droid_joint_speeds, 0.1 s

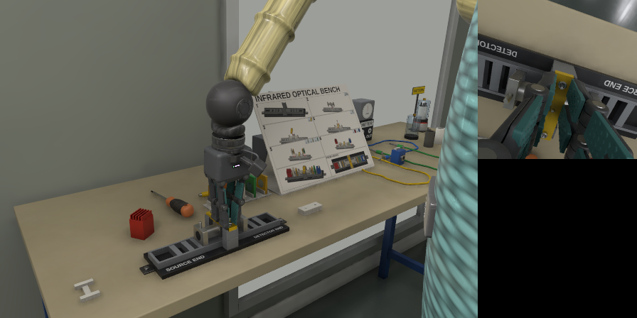R joints 136 41 13 130 88 38 -85, 553 -316 79, 6 -4 -100, 45 89 0, 15. Torso joints 777. Camera 213 299 433, 43 -85 -32, -89 -45 0

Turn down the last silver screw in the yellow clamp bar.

[0.02, 0.03, -0.02, 0.00, 0.09, -0.14, -1.89, 0.86, 0.000]
